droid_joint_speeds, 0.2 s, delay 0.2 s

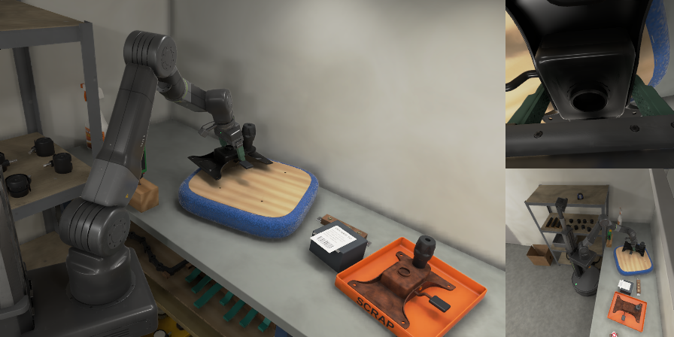R joints -43 42 75 -14 46 40, 587 351 1057, 33 7 -94, -19 98 1, 94. Torso joints 533. Base. Camera -21 -822 1711, 45 76 -47, 88 -46 9

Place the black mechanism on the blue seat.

[0.39, -0.07, 0.00, 0.56, -0.03, -1.44, 0.24, 0.000, 0.000, 0.000, 0.00]
